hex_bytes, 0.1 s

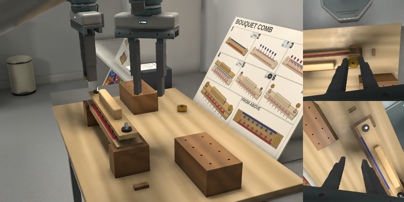R -14 272 799, 0 100 0, -95 0 30, 42. L -171 281 960, 0 100 0, -42 0 91, 27. Camera 441, -1 35 94, 100 3 0

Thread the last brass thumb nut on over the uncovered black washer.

800800800800800800ABD7E3800827800800800FFF
